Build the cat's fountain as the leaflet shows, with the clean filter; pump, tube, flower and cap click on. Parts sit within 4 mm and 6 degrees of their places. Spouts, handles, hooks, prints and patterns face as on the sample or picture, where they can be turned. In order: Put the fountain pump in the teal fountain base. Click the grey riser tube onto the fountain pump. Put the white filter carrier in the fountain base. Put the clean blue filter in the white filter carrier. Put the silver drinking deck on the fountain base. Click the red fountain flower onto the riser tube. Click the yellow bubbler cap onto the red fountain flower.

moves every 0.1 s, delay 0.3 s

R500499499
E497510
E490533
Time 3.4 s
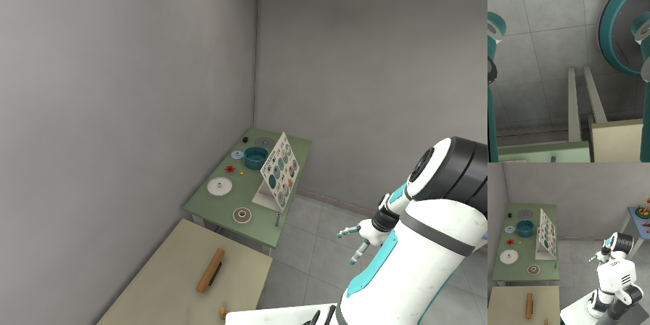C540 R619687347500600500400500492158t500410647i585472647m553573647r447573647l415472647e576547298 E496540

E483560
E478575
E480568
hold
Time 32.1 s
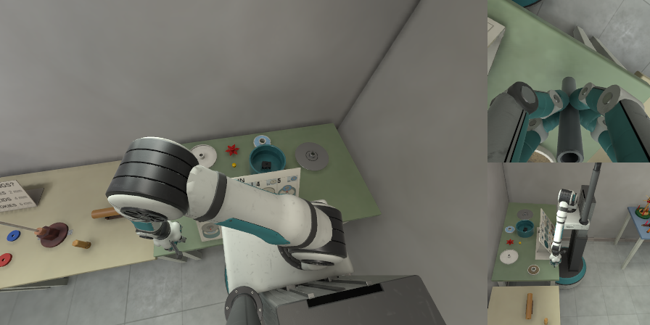C560 R429717286500600500403500523011t500486646i514496647m509511647r492510646l488496647e471563280 E490560

R489488551
R489487551
R490488551i478505486r512486488
R490488552
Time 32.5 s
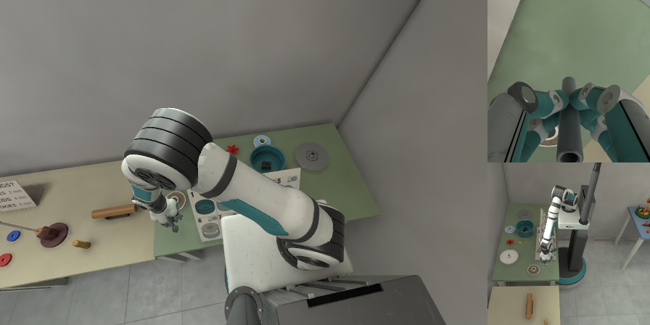C560 R424710307500600499403501523011t500486646i514496647m509511647r492510646l488496647e475561291 E490560

R490488552
R493487551
R499487551
R510488549
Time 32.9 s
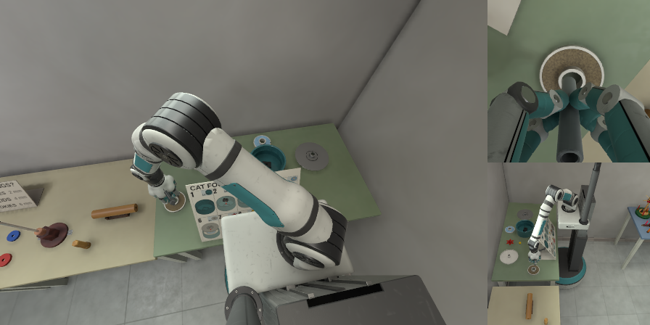C560 R418705330500600499403501523011t500486646i514496647m509511647r492511646l488496647e477564302 E490560

R522489545
R534489537
R544491528
R550494519
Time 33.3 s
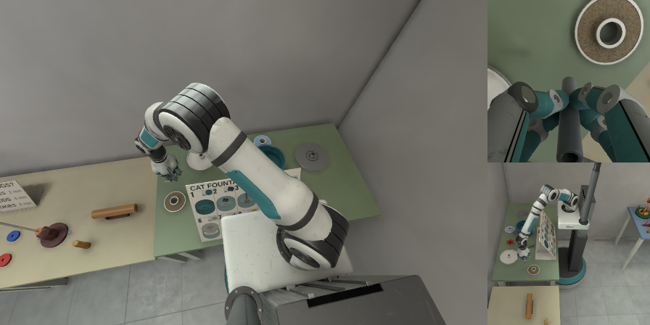C560 R420701353501600499403501523011t500486646i514496647m509511647r492511646l488496647e480567311 E490560

R553495512
R554495509
R554496508
R554496508
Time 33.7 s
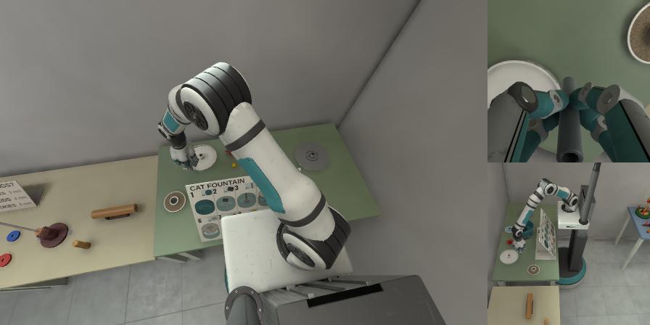C560 R439697365500600499403500523011t500486646i514496647m509511647r492511646l488496647e490561318 E490560

R554496508
R555496508
R555497508
R554496509
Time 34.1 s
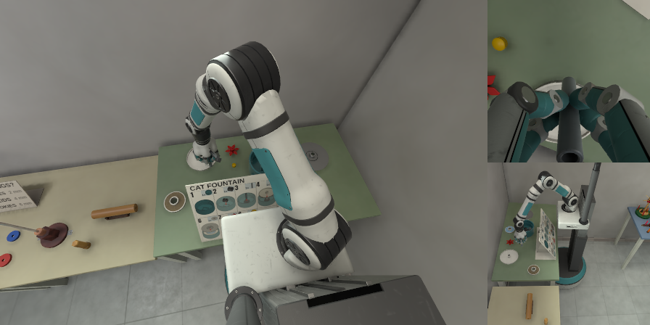C560 R462696369500600500403500523011t500486646i514496647m509511647r492511646l488496647e501554320 E490560

R554496508
R554496508
R554496509i477505486r512486488l521506486
R554497508
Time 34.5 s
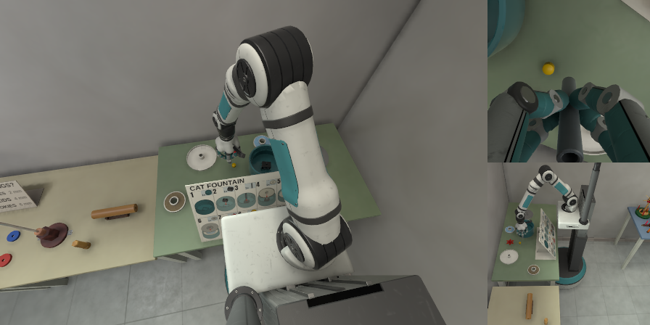C560 R486695373500600500403500523011t500486646i514496647m509511647r492511646l488496647e513549322 E490560

R554497508
R552500508
R548508507
R539517506
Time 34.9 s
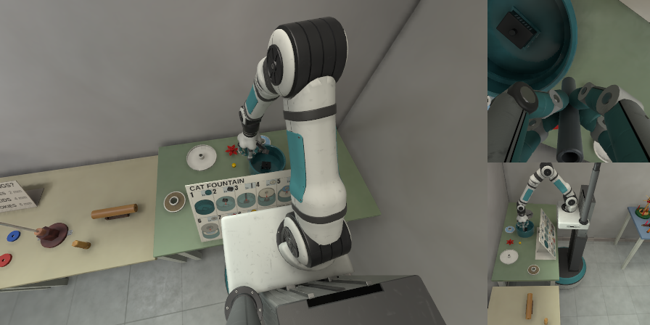C560 R509694377500600499403500523011t500486646i514496647m509511647r493511646l488496647e525546324 E490560

R526524504
R514526502
R506523500
R502515499
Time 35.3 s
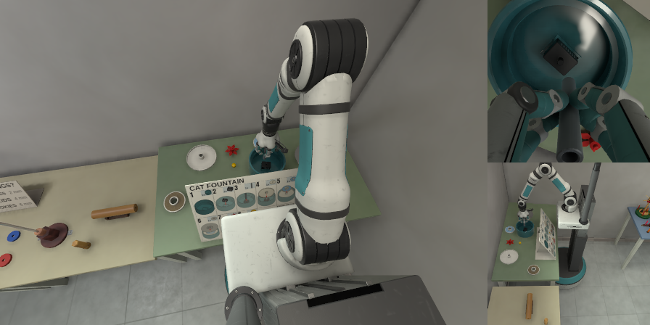C560 R528699381500600499403500523011t500486646i514496647m509511647r493511646l488496647e534548328 E490560

hold
hold
R501499499
hold
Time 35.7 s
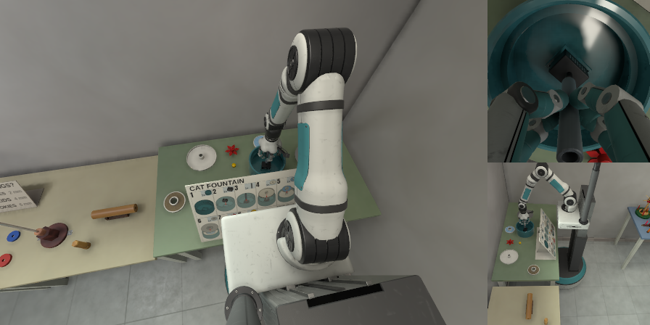C560 R530708381500600499403500523011t500486646i514496647m509511647r493511646l488496647e535554335 E490560

hold
R501502499t501516490i474506482m485480483r513483486l524507484
R501506498t501518488i471507479m483478480r515481483l527508481
R501509498t501519488i471507478r515480482
R501510499t501519488m483477480
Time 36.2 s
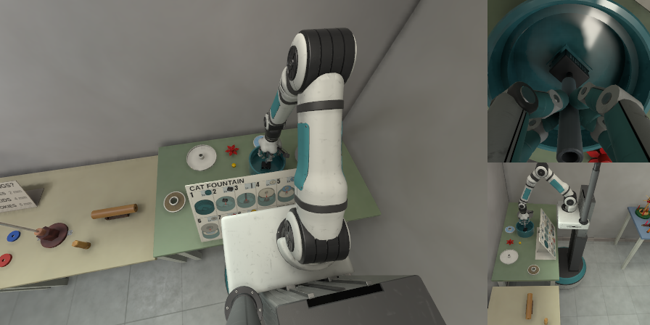C560 R530708381500600500403501523011t500486646i514496647m509511647r493511646l488496647e535554335 E490560

R501511500t501519488
R501512499
R501512498
R501515497i473509480r515480482l528510479
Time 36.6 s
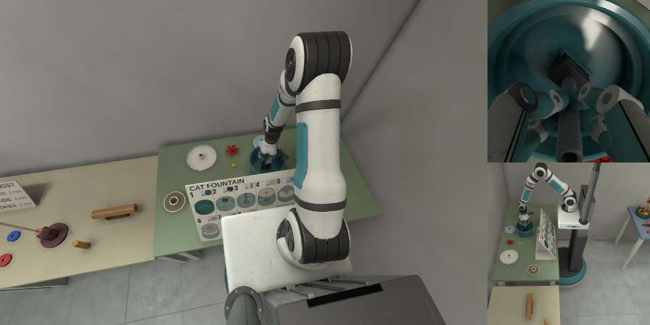C560 R530712381500600500403501523010t500486646i513496647m509510646r492510646l488496647e535557338 E490560

R501514497
hold
hold
R501509498
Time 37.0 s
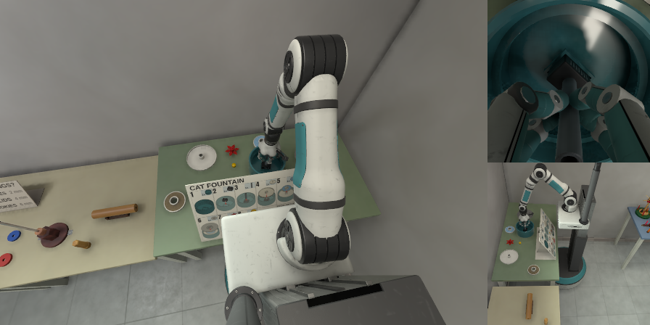C560 R530714382500600500403500523010t500486645i513496646m509510646r492510645l488496646e535559340 E490560

R501505498
R500501499
R500497499
R501497499
hold
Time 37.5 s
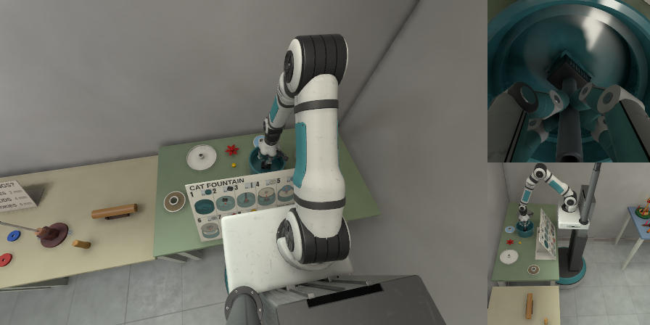C560 R530714382500600500403500523010t500487645i514496646m509510646r492510645l488496646e535559340 E490560

hold
Rt500510495i485505491m490488491r508489492l515505491
R501499499t500500499i499500500m500499500r500499500l501500500
Rt500499500i501500500m501500500r500501500l499500500
Rm500500499r500500499
Rt500500499i500500499m500500499r500500499l500500499
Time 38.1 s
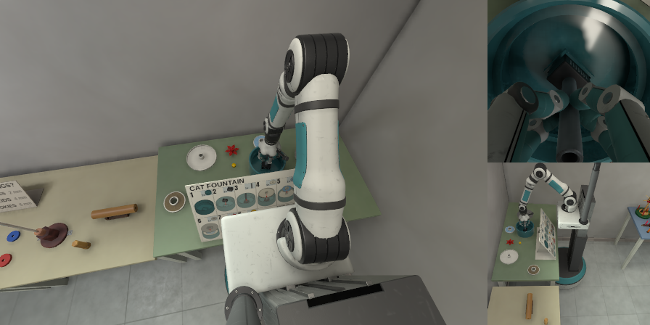C560 R531713381500600500403501523011t500486646i514496646m509510647r492510645l488496647e535558338 E490560

R500499500t500499499i500500499m500500499r500500499l500500499
R500492499t500495499i504499499m503504499r497503499l496499499
R501483499t500490500i509497499m506509499r494508500l489496499
R501469499t500488501i511496500m506511500r493510501l486496500
R499459500t500489502i511496501m506510501r493511502l487496501
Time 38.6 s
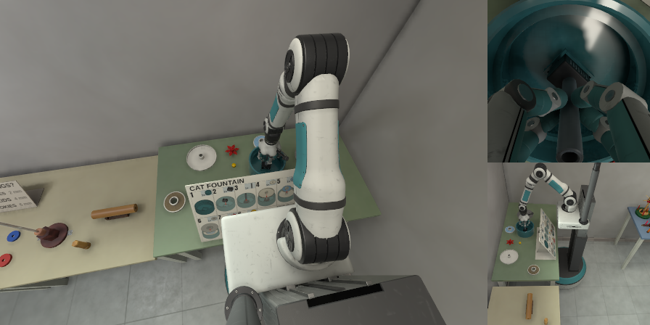C560 R530713381500600500403501523015t500484646i516495647m510512647r491512646l486495647e535558338 E490560

R492459501t500494501
R481467503
R467485505
R457503507
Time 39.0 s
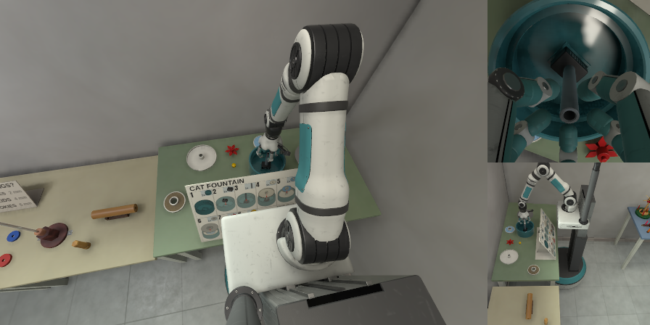C560 R530701381500600500403500523039t500471646i526492646m516522646r484521646l474492646e535550330 E490560

R452513508
R452515508
R454515507
R454515507
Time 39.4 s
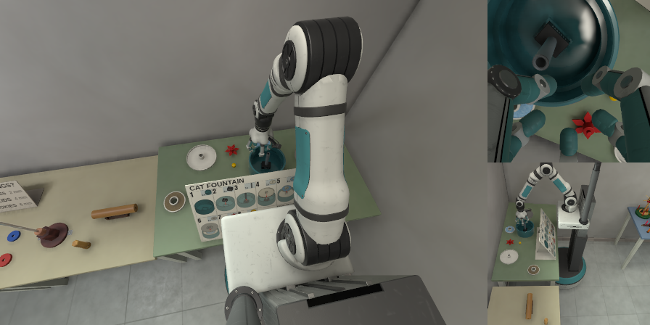C560 R517694383501600500403501523046t500469647i530491647m518525647r482525647l470490647e529547327 E490560

R454516507
R454516507
R454516508
R454516508
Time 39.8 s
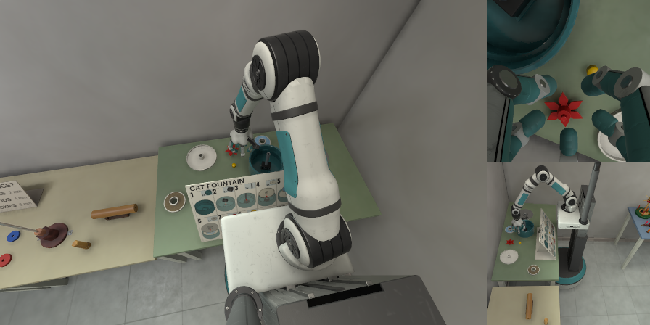C560 R495701387501600499403501523046t500469647i530491647m518525647r482525647l470490647e517555332 E490560

R454516507
R454515507
R454516508
R454517508
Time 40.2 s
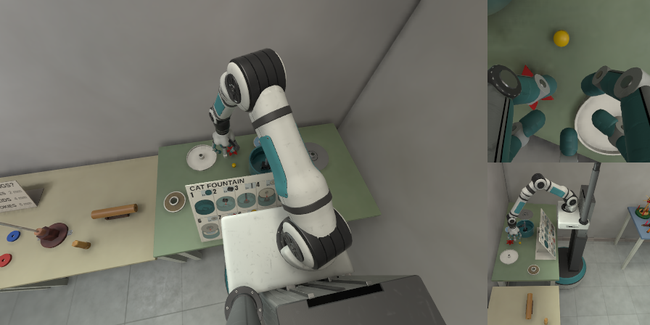C560 R474708390501600499403501523046t500469647i530491647m518525647r482525647l470490647e506566335 E490560

R456518507
R461518506
R474516504
R487512502
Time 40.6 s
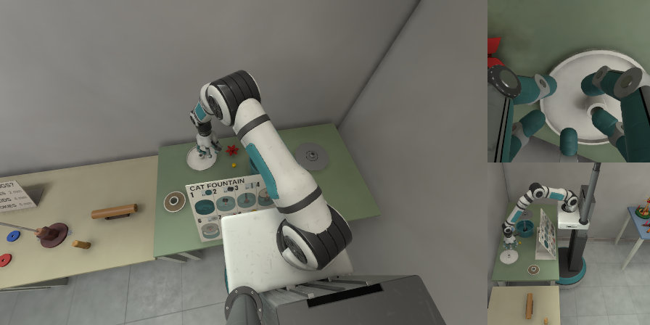C560 R453716394501600499403501523046t500469647i530491647m518525647r482525647l470490647e495580337 E490560

R496505500
R500501499
hold
hold
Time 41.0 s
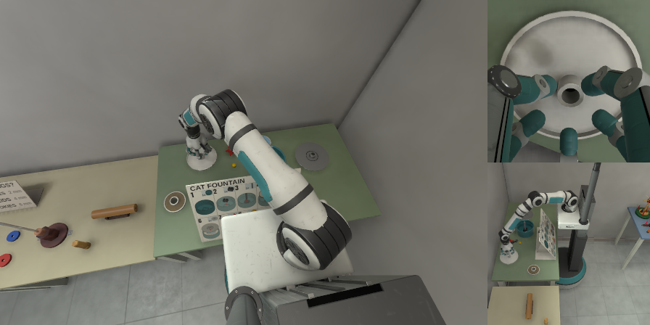C560 R441724396501600499403501523046t500469647i530491647m518525647r482525647l470490647e489592338 E490560

R501506500t500504500i496501500m497497500r502497500l504501500
R501514500501500501500t500505500i494501500m497496500r503496500l506502500
R501518499t500505500i494501500m497496500r503496500
R501516499t500505500i494502500m497495500r503495500l506502500
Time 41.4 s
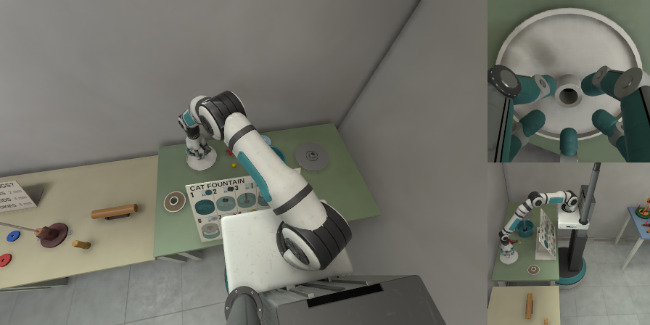C560 R440724396501600500403501523046t500469647i530491647m518525647r482525647l470490647e488592338 E490560

R501510499t500505500i494502500m497495500r503495500l506502500
Rt500505500i494502500m496495500r503495500l506502500
Rt500505500i494502500m496495500r504495500l506502500
Rt500500499i499500499m498497499r504495499l502500499
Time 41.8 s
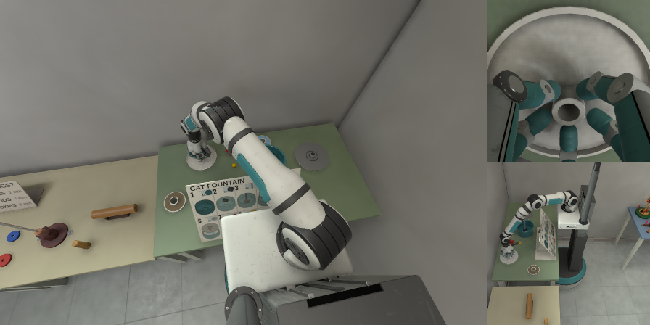C560 R440732396500600500403500523033t500476647i523492647m515520647r485520647l477493647e487598339 E490560

Rt500502499i496502498m498497498r502498499l504501498
Rt500507496i489504494m494491494r505493495l511503494
Rt500513495i482506491m490487492r509488492l517506491
Rt500515493i479507488m488484489r511485489l521507488
R501498499
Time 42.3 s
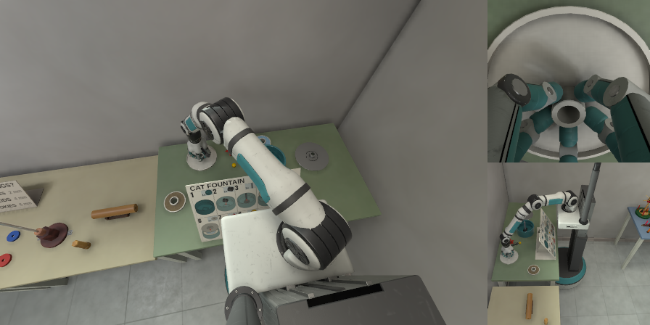C560 R440732396500600500403500523027t500477647i521493648m513517648r488516648l480493648e487599339 E490560

Rt500509495i485505492m492488493r508489493l515503492
R501498499l515503493
hold
R501498499m493488493
hold
R501494499
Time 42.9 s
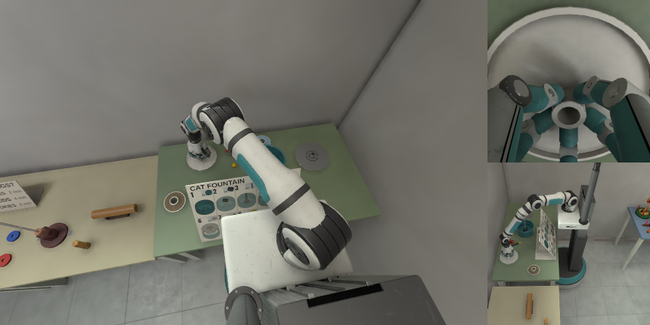C560 R440732396500600500403500523024t500479646i520493647m512517647r488516647l481494647e487598339 E490560

R501487499
R505476499
R512464497
R521458496t500511495i484506491m492486492r509488492l517503491
R530460494t500512494i482506490m491485491r510486491l519504490
